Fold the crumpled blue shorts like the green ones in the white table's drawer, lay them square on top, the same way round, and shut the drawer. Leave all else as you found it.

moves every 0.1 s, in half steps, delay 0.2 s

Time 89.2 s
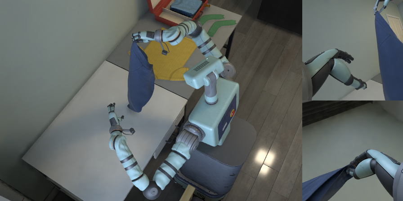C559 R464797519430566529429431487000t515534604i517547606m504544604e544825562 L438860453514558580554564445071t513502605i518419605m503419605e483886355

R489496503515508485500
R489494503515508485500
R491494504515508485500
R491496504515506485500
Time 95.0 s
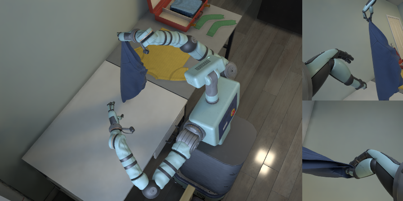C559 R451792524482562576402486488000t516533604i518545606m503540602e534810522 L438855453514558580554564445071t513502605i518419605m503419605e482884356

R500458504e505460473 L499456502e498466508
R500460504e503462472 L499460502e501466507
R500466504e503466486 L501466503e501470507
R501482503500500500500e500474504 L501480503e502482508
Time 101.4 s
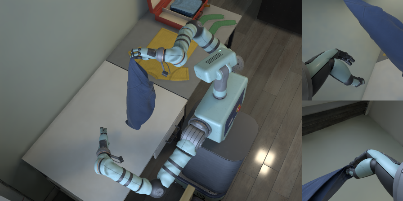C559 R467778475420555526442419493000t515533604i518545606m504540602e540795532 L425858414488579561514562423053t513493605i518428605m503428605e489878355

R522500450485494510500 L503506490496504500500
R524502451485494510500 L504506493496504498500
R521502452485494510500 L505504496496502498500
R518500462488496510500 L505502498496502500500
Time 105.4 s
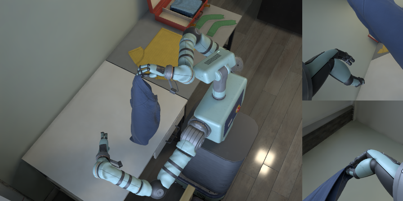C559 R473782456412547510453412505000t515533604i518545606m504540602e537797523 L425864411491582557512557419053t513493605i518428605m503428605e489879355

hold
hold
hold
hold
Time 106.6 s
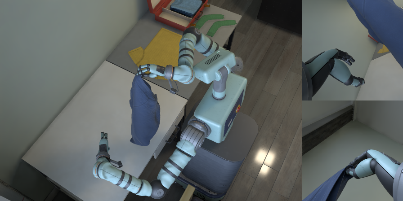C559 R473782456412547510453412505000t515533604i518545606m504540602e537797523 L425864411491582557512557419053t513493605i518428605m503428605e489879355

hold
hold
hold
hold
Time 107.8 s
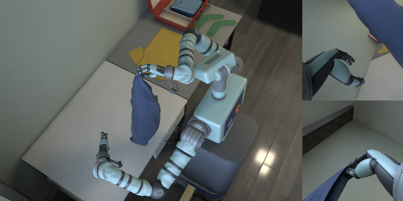C559 R473782456412547510453412505000t515533604i518545606m504540602e537797523 L425864411491582557512557419053t513493605i518428605m503428605e489879355

hold
hold
hold
hold
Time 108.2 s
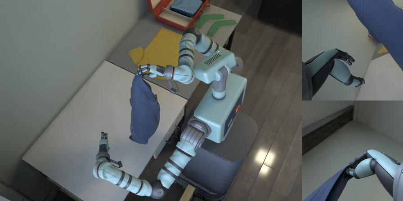C559 R473782456412547510453412505000t515533604i518545606m504540602e537797523 L425864411491582557512557419053t513493605i518428605m503428605e489879355

hold
hold
hold
hold
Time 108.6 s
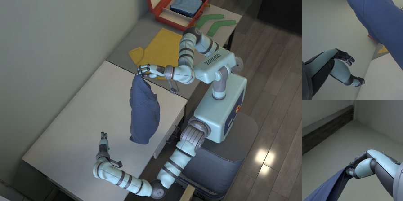C559 R473782456412547510453412505000t515533604i518545606m504540602e537797523 L425864411491582557512557419053t513493605i518428605m503428605e489879355

hold
hold
R502496508495502497500
R500496518488506496500
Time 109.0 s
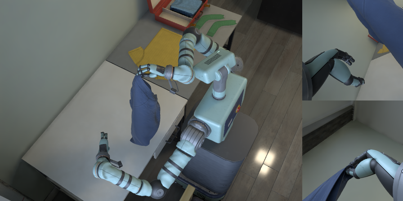C559 R473782456412547510453412505000t515533604i518545606m504540602e537797523 L425864411491582557512557419053t513493605i518428605m503428605e489879355

R496498529485508494500
R492498536481508492500
R491498538477510492500
R492498536477510492500
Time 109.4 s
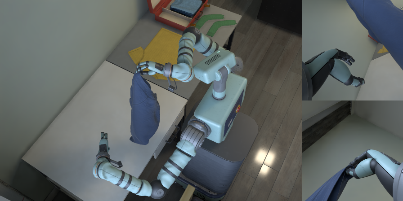C559 R472782461415552508450415517000t515533604i518545606m504540602e536798525 L425864411491582557512557419053t513493605i518428605m503428605e489879355

R492498536478510490500
R494498537478510490500
R494500537478510490500
R491498538477510492500
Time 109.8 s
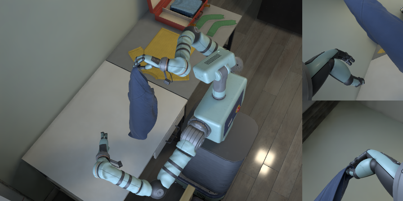C559 R469783469420559505446424535000t515533604i518545606m504540603e536799527 L425864411491582557512557419053t513493605i518428605m503428605e489879355

R491498538477510492500
R493498539478510490500
R493498539478508490500
R493498539477508492500t503533482
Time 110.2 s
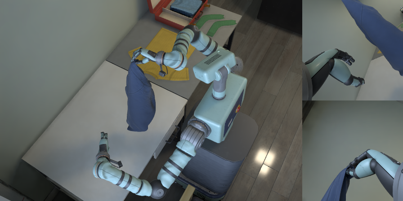C559 R466784477424565500444435552000t514533604i518545606m504540603e536800530 L425864411491582557512557419053t513493605i518428605m503428605e489879355

R491500538477508492500
R490500540478508490500
R492498541478508490500
R492498541477508492500
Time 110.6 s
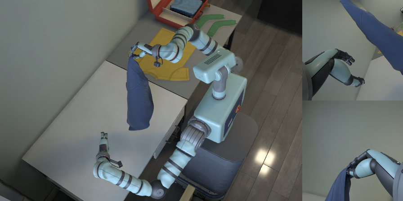C559 R463785486429570493444449565000t514533605i518545606m504541603e536801534 L425864411491582557512557419053t513493605i518428605m503428605e489879355

R492498541477508492500m500493497
R493498539477508492500
R494498537477508492500i497475487
R492500536478508490500t504533481
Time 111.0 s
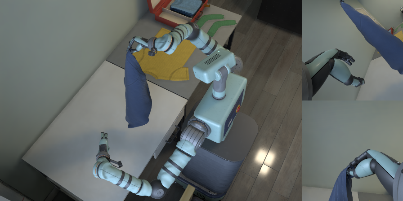C559 R460785494433572484445466576000t514533605i518545606m502540603e537802537 L425864411491582557512557419053t513493605i518428605m503428605e489879355

R493500535478506490500
R494498533477506492500t504534481i497475487
R494498533477506492500
R496500534477506492500
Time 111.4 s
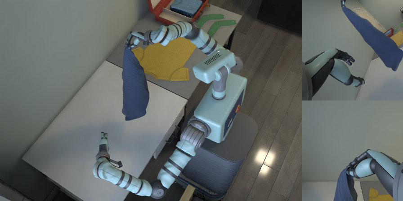C559 R458786501436573476447481583000t514533605i518544606m502540603e537803538 L425864411491582557512557419053t513493605i518428605m503428605e489879355

R495500536477506492500
R493498535475506491500
R494498533475506491500
R496500529477506492500
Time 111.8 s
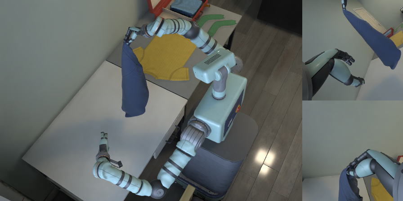C559 R455787509441572464451503587000t513533605i518544606m502540603e537804540 L425864411491582557512557419053t513493605i518428605m503428605e489879355

R498500526478506490500
R498498524478506490500
R500498516477506492500
R502498510477506492500
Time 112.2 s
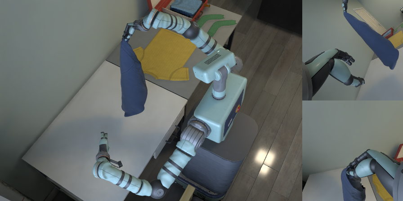C559 R453787514444569454456522587000t513533605i518544606m502540603e537804539 L425864411491582557512557419053t513493605i518428605m503428605e489879355

R503496506475506491500
R505496503475504491500
R505498503477504492500
R505498503477504492500
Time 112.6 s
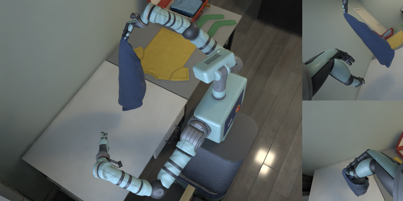C559 R453787515446563444461540583000t513533605i518544606m502540603e536803537 L425864411491582557512557419053t513493605i518428605m503428605e489879355

R505498503475504491500
R505498503475502491500
R505498503475502491500
R505498503477504492500
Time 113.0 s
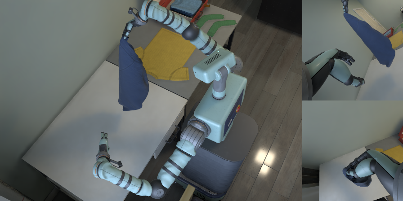C559 R453788515449556435467557575000t513533605i518544606m502540603e536802535 L425864411491582557512557419053t513493605i518428605m503428605e489879355

R505498503477504492500
R506498501477504492500
R506498501481504492500
R506498501487502495500
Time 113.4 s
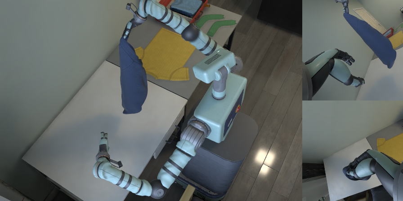C559 R453788516450548428472570566000t513533605i518544606m502540603e536802534 L425864411491582557512557419053t513493605i518428605m503428605e489879355

R506498501492500498500
hold
hold
hold
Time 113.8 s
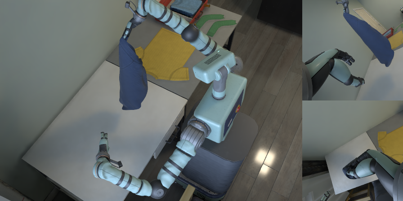C559 R453787516451543424475576560000t513533605i518544606m502540603e536801532 L425864411491582557512557419053t513493605i518428605m503428605e489879355

hold
hold
hold
hold
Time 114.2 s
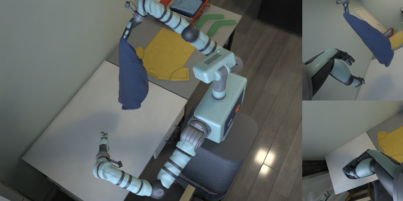C559 R453787516451543424475576560000t513533605i518544606m502540603e536801532 L425864411491582557512557419053t513493605i518428605m503428605e489879355

hold
hold
hold
hold
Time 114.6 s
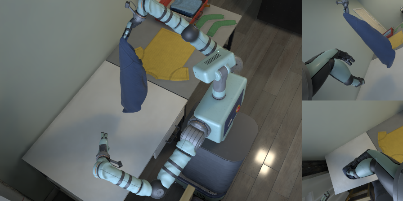C559 R453787516451543424475576560000t513533605i518544606m502540603e536801532 L425864411491582557512557419053t513493605i518428605m503428605e489879355

hold
hold
hold
hold
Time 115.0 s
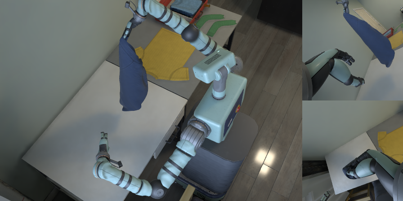C559 R453787516451543424475576560000t513533605i518544606m502540603e536801532 L425864411491582557512557419053t513493605i518428605m503428605e489879355

hold
hold
hold
hold
